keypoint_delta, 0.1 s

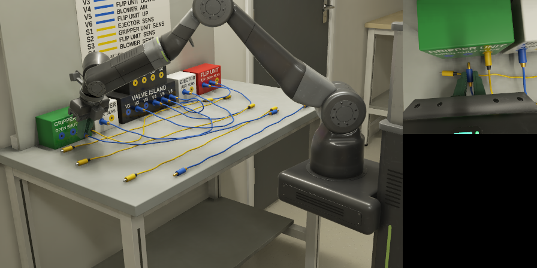R -367 545 1529, -32 91 26, 63 0 78, 12. Base. Camera 589, -1 35 94, 100 4 0

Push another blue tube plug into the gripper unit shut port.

R490500508510500509495500489 B500500500
